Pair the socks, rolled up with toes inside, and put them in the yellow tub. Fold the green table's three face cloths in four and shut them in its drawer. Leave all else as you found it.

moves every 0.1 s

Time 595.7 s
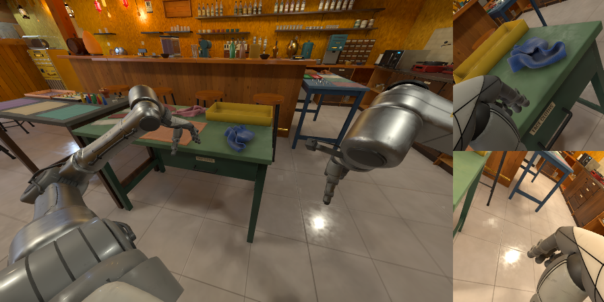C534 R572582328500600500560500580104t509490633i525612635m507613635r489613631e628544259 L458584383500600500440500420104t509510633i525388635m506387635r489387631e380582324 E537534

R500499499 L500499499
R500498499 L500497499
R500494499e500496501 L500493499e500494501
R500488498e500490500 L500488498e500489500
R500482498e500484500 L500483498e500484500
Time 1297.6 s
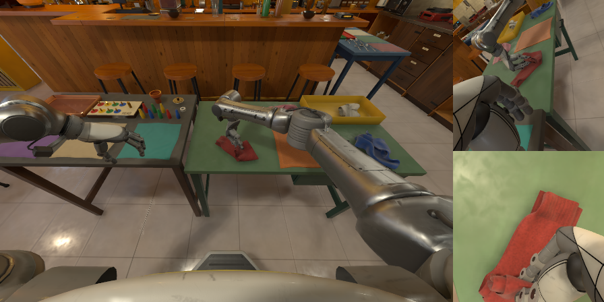C551 R517644376551561439462579548003t516537636i525554636m506557636r489551631e562575333 L415604330500600500413500450071t512492634i525406636m506405635r488405631e349525248 E500550

R507487489510504508500t503525491
R507486487512505509500t503525491
R508486486513506509500t503525491
R508487485512506510500t503525491
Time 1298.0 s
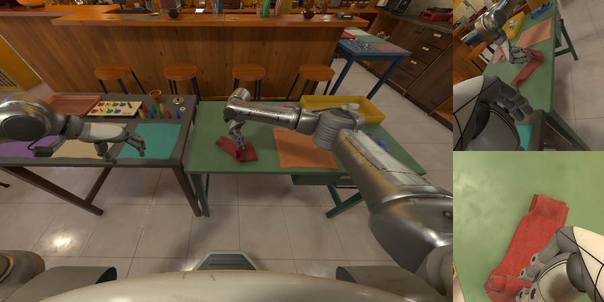C551 R518639372539576448457565563003t516537636i525555636m506557636r489551631e581574330 L414604330500600500413500450071t512492634i525406636m506405635r488405631e348525249 E500550

R508489485512506510500t503525491
R508492485513506509500t503525491
R508493486514506508500t503525491
R508494486514506508500t503525492
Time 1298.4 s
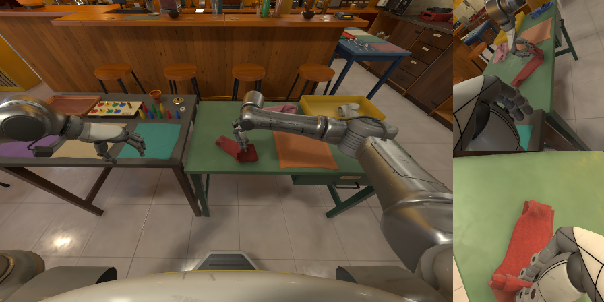C551 R521636367524589462455545577003t516537636i525555636m506557637r489551631e598577323 L414604330500600500413500450071t512492634i525406636m506405635r488405631e348525249 E500550

R508495485514506508500t503524492
R507496485514505508500t503524492
R507497485514505508500t503524492
R508498485514505507500t503524492
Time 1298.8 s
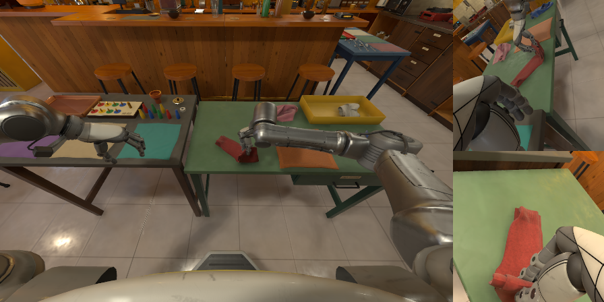C551 R523635362511597480458523588003t516537636i525555636m506557637r489551631e610582315 L414604331500600500413500450071t512492634i525406636m506405635r488405631e348525249 E500550

R508499485514506507500t503524492
R507499486515506507500t503524492
R506501486515505506500t503524492e515520475
R506502486516504505500t503524492e513522474
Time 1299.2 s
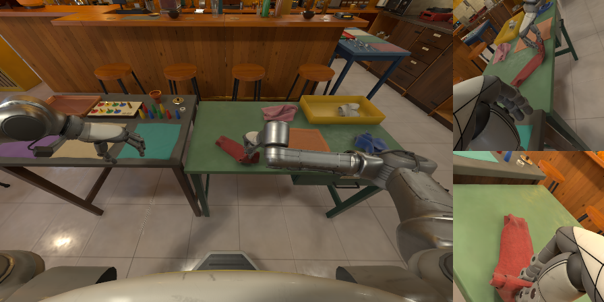C551 R525634358500600500464500593003t516537636i525555636m506557637r489551631e618590304 L414604331500600500413500450071t512492634i525406636m506405635r488405631e348525249 E500550

R506504486516505505500t503524492e510525473
R506505486516505505500t503524492
R505506486516505505500t503524492
R505507487516504505500t503524492
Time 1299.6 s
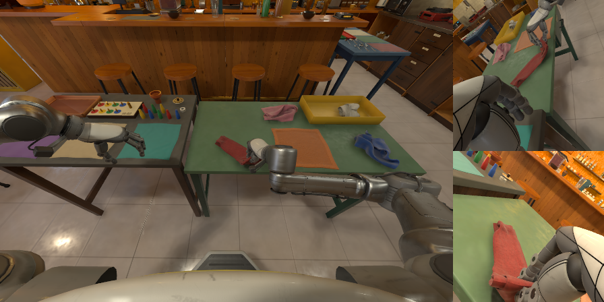C551 R526635353494597523471476593003t516537636i525555636m506557637r489551631e622600292 L414604331500600500413500450071t512492634i525406636m506405635r488405631e348525249 E500550

R505509487516505505500t503524492
R505509488516505505500t503524492
R504510488516505504500t503524492
R503510488517505503500t503524492e496525468
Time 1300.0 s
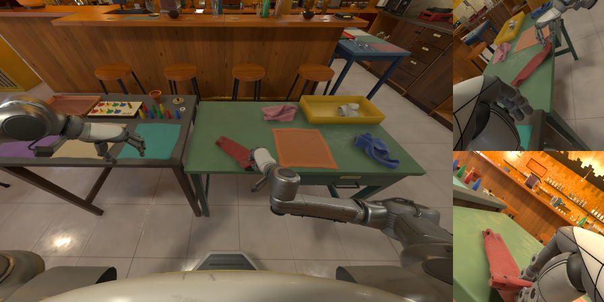C551 R528638349489589545480454586003t516537636i525555636m506557637r489551631e623612278 L414604331500600500413500450071t512492634i525406636m506405635r488405631e348525249 E500550

R503512489517506503500t503524492e493524470
R503514490516506503500t503524492e492523471
R502515491515505502500t503524492e491520474
R502513492514505502500t503524492e491516479
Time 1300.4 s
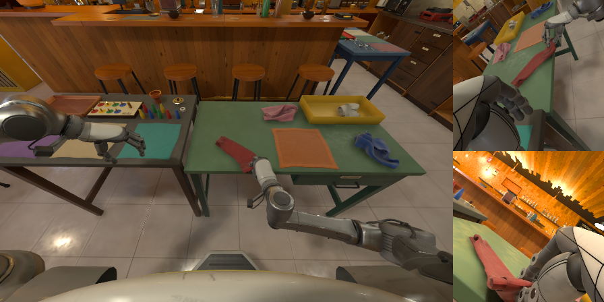C550 R529642346490576565488435575003t516537636i525555636m506557637r489551631e620621266 L414604331500600500413500450071t512492634i525406636m506405635r488405631e348525249 E500550

R501511493511504502500t503524492
R501509495508503501500t503524492
R501505497t503524492
Rt503524492
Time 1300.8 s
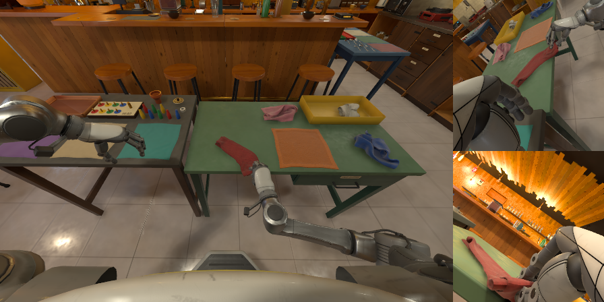C550 R529645344492567574493426567002t516537636i525555636m506557637r489551631e618625261 L414604331500600500413500450071t512492634i525406636m506405635r488405631e348525250 E500550

Rt503524492
Rt503524492
Rt503524492
R501500499501500500500t503524492
R501499499t503524492
R500498500498500500500t503524492
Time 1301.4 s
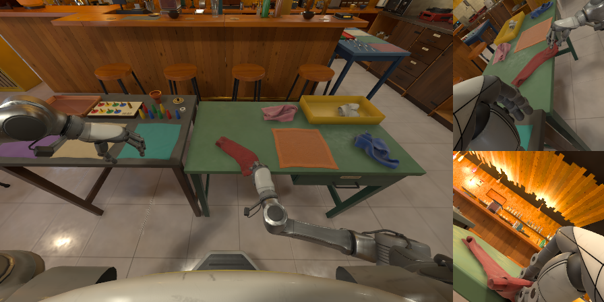C550 R529646344492567574492425566002t516538636i525555636m506557637r489551631e618625261 L414604331500600500413500450071t512492634i525406636m506405635r488405631e348525250 E500550

R500496501495500500500t503524492
R500495502491499499500t503524492
R501494503489499499500t503524492
R501492504486499499500t503524492e502492517
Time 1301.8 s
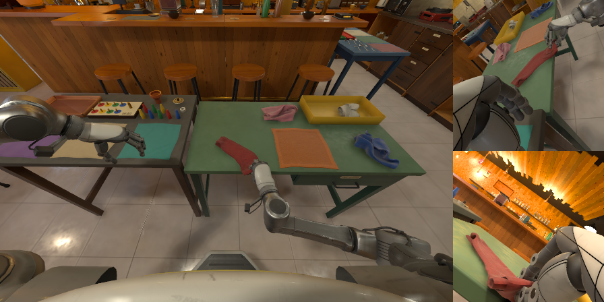C550 R529644345492575566491434574002t516537636i525555636m506557637r489551631e618624263 L414604331500600500413500450071t512492634i525406636m506405635r488405631e348525250 E500550

R500492505484499498500t503524492e502490522
R500492506482498497500t503524492e500488526
R500492506482498498500t503524492e499487527
R500493506483498498500t503524492e499485529
